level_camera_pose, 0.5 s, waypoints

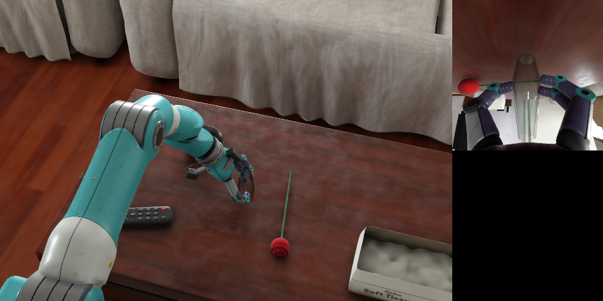R 23 1086 888, 59 81 -3, 5 0 100, 34, tips 0 -27 109, 10 23 110, -10 21 109. Camera 1124, -2 74 68, 100 2 0
R506771472559581497505500600034t500500500i500500500m500500500

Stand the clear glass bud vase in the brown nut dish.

R506766472558581497505500600017t500505498i500496498m500497500
